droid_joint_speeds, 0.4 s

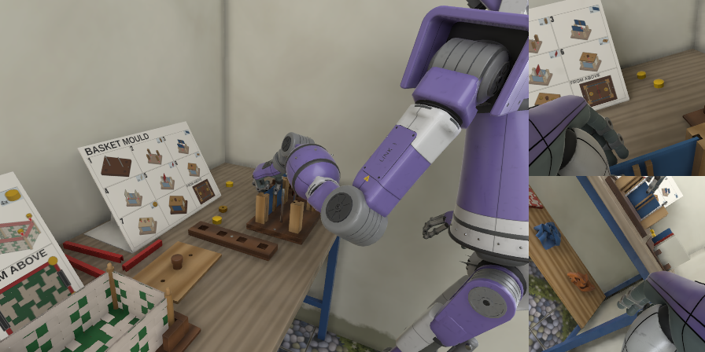R joints -54 19 -4 118 7 -1 -28, 96 -201 769, 31 -18 -93, 80 58 15, 96, tips 15 -12 123, 21 106 124, 4 106 125, -13 107 122. L joints 23 32 -19 109 15 -68 62, 491 211 903, 16 -32 -93, -89 -46 0, 17, tips 15 -31 124, 24 -63 126, 7 -63 125, -10 -41 62. Torso joints 515. Base. Camera -193 823 1303, 71 -61 -36, -64 -77 4

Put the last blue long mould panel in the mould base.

[0.00, 0.00, 0.00, 0.00, 0.00, 0.00, 0.00, 0.00, 0.000, 0.000, 0.000, 0.000, 0.000, 0.000, 0.000, 0.000, 0.000, 0.000, 0.000, 0.000, 0.03, 0.04, 0.02, 0.09, 0.04, -0.11, 0.01, 0.80, 0.000, 0.000, 0.000, 0.000, 0.000, 0.000, 0.000, -0.003, 0.000, 0.000, 0.001, 0.005, 0.000, 0.000, 0.000, 0.000]
